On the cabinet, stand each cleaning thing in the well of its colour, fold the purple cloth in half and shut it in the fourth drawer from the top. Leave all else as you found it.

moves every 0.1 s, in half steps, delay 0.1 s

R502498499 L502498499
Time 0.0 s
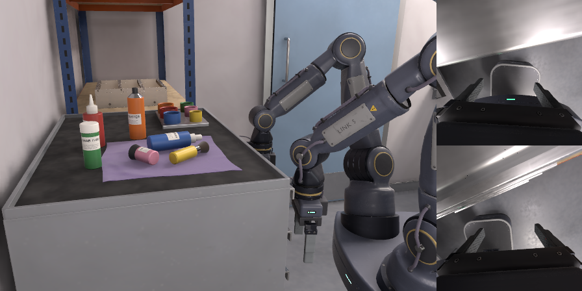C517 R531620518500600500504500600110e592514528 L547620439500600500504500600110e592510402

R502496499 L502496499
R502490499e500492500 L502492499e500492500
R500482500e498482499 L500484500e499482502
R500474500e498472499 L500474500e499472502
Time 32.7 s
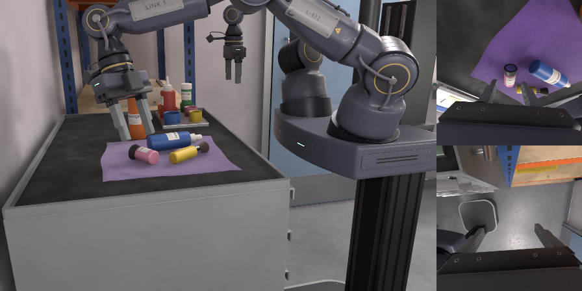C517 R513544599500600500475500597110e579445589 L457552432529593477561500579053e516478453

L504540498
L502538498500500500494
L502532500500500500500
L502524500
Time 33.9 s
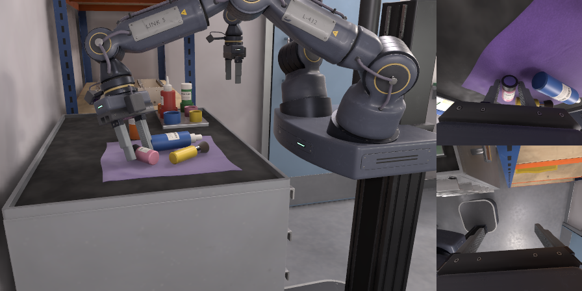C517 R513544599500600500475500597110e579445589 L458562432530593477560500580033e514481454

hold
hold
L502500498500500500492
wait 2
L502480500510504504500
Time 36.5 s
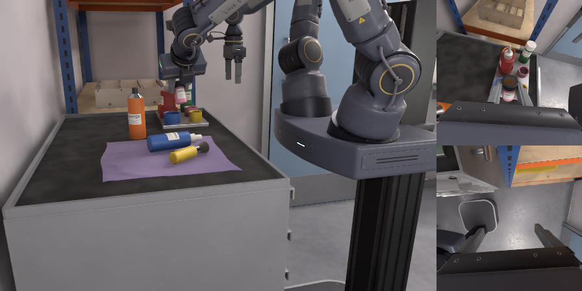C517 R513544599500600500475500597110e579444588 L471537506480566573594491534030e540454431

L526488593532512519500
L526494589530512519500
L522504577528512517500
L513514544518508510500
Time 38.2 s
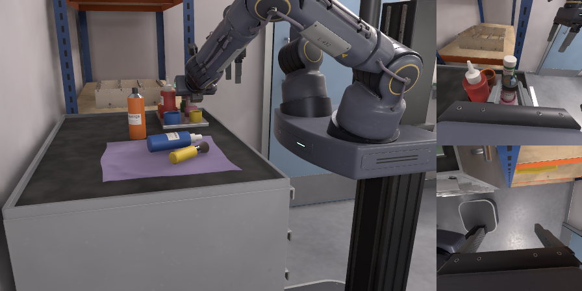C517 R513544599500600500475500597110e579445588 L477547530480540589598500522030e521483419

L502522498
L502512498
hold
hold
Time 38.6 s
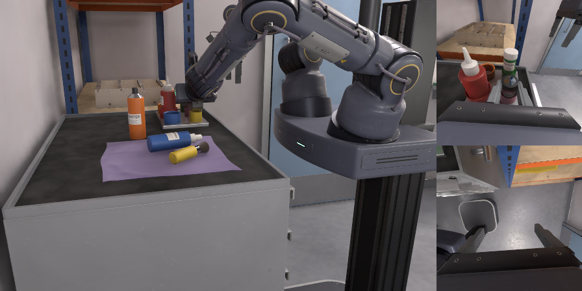C517 R513544599500600500475500597110e579445589 L477551530480540589598500522030e520488418

L504498500500500500513
hold
hold
hold
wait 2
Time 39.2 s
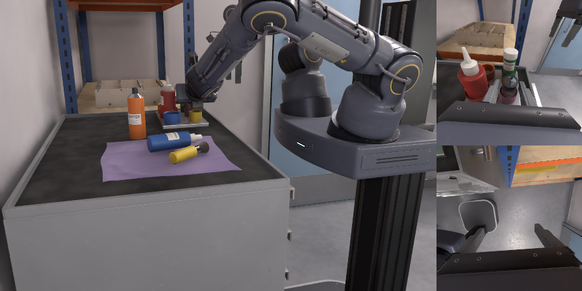C517 R513544599500600500475500597110e579445588 L477551530480540589598500522043e520487418

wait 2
L505490478498500500512e514476496
L505480456e528452491
L489466436490500498500e544416509
L470460427480500496500
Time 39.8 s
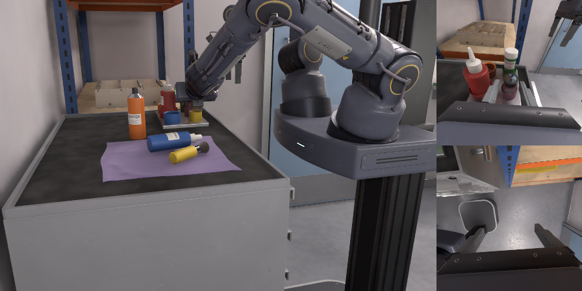C517 R513544600500600500475500597110e579444588 L477549524480541589598500522043e525478417

L456452423472502495500
L452452425470502493500
L448450423470500493500
L448452423470498493500
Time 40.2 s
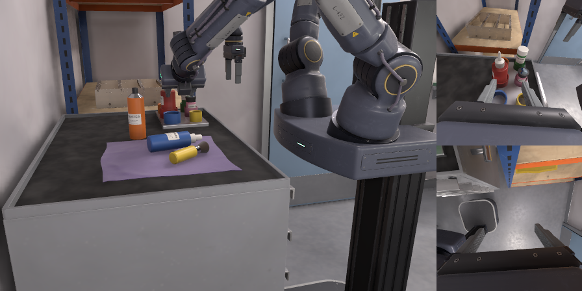C517 R513544600500600500475500597110e579445589 L469541510483556581598500521055e532463426

L448454425470500493500
L448454425470500493500
L450454425470500495500
L450456425470500495500
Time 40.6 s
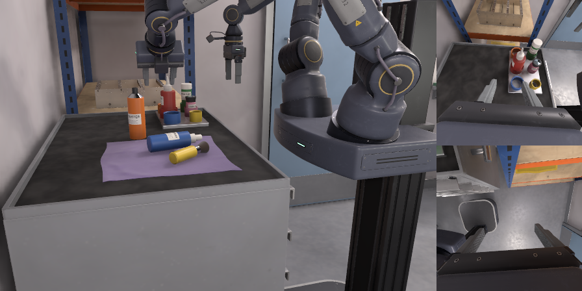C517 R513544599500600500475500597110e579445589 L458531494486573567598499522055e535457434

L456468431472500493500
L463486441476500495500
L479504465486500498500
L492514486
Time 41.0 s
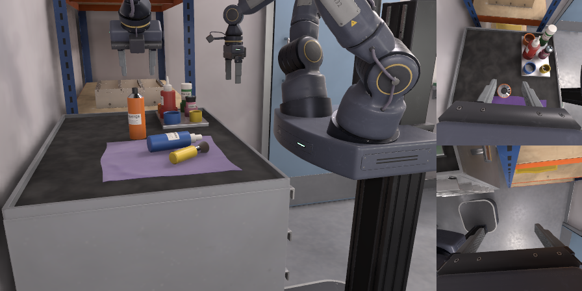C517 R513544599500600500475500597110e579445589 L447524479489586549598500522055e530460440

L500516496
L502510498
hold
hold
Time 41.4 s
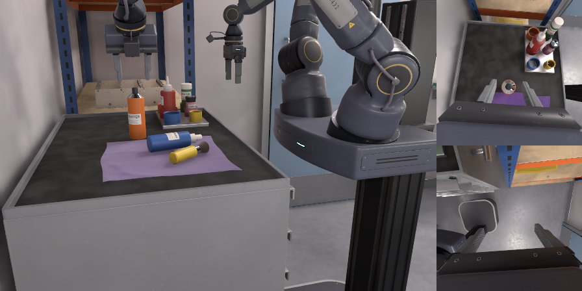C517 R513544599500600500475500597110e579445589 L447527478489587549598500522055e529461439

hold
L504514500
L504532500
L504554500
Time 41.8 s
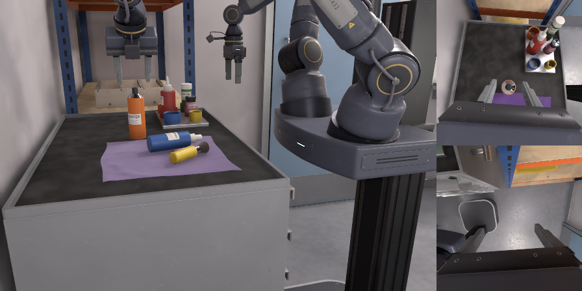C517 R513544599500600500475500597110e579445589 L447529478489587549598500522055e529461439

L502564498
L502560498
L502548498
L504536498
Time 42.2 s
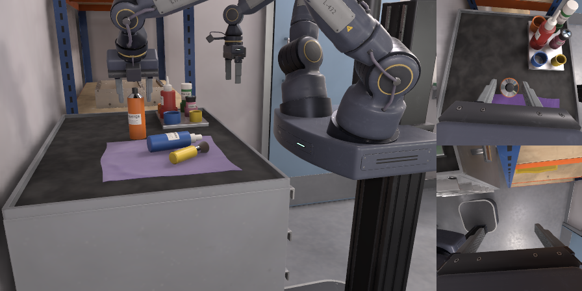C517 R513544599500600500475500597110e579445589 L447542478489587549598500522055e526465438

L504524498
L502510500
Le498500508
L502498498
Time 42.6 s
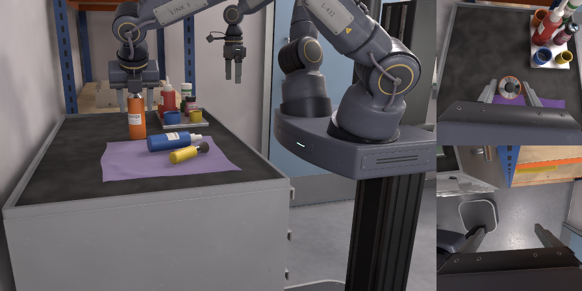C517 R513544599500600500475500597110e579445589 L447547478489587549598500522055e525467438

hold
L502498498500500500492
L502498498
hold
hold
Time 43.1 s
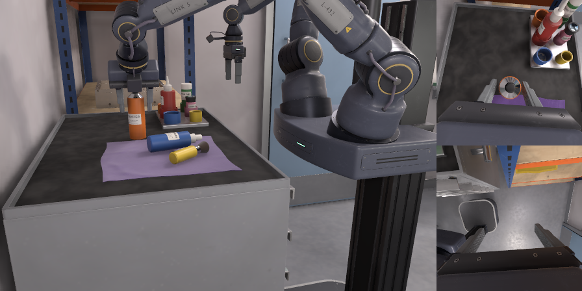C517 R513544599500600500475500597110e579445589 L447546478489587549598500522055e525466439

L502498500500500500492
hold
L504498498500500500492
hold
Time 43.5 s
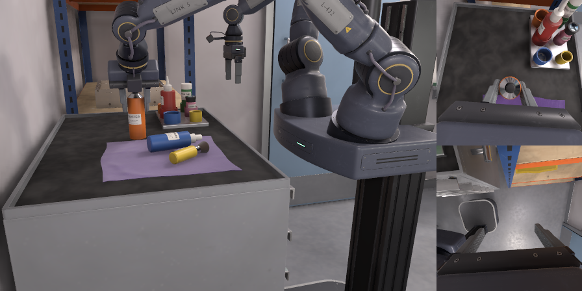C517 R513544599500600500475500597110e579445589 L447546478489587549598500522040e525466439

hold
hold
L502472500500500500492
L500444506
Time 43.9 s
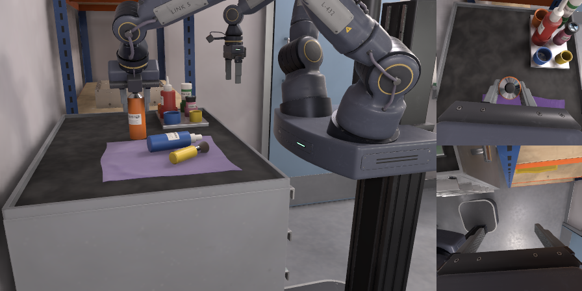C517 R513544599500600500475500597110e579445589 L447546478490587549598499522040e525466439

L489428530
L479432560
L468450585
L464466597
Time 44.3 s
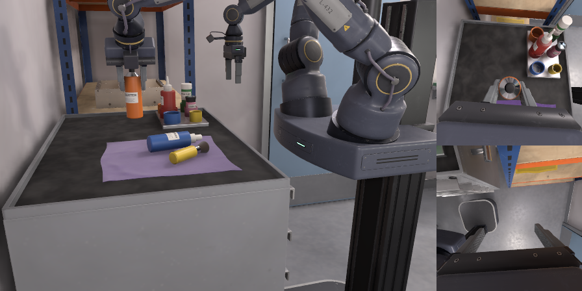C517 R513544599500600500475500597110e579445589 L442532489490587549598499522040e524466446

L470476601
L482474604
L500474604
L520474604
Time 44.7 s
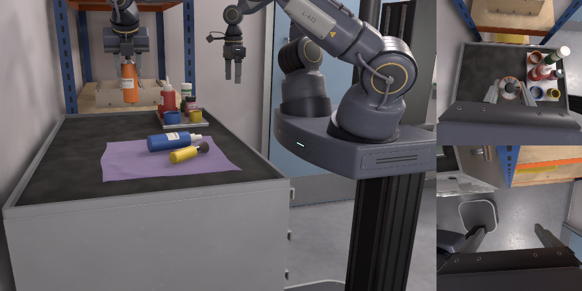C517 R513544600500600500475500597110e579445589 L438527512490587549598499522040e519473461

L540474597
L558474593
L568478588
L568488580
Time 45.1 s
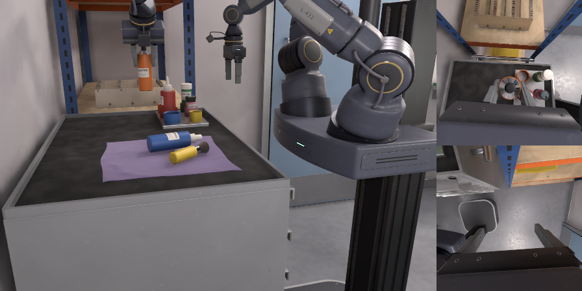C517 R513544600500600500475500597110e579445589 L448522532489587549598500522040e525467469

L559520563e529476529
L541550543e515492522
L522552521e502502512
L508536504
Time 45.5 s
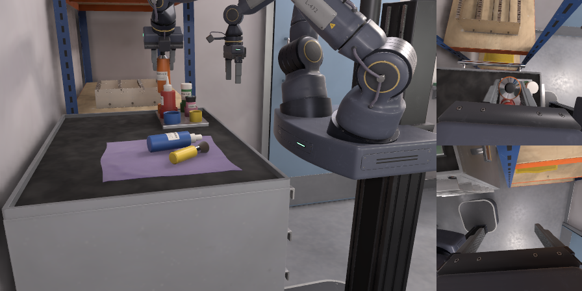C517 R513544600500600500475500597110e579445589 L456529542490587549598500522040e529464473

L504520498
L504510498
hold
hold
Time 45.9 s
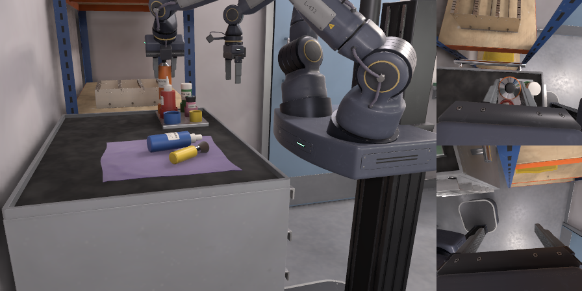C517 R513544600500600500475500597110e579445589 L457533542490587549598500522040e528464474

hold
L502508498
L502516498
L502520498
L502518498502500500500
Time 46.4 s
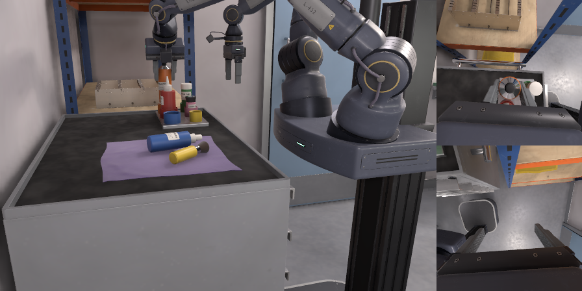C517 R513544600500600500475500597110e579445589 L457536542490587549598499522040e528465474

L502522498
L502526498
L502524498
L504520498
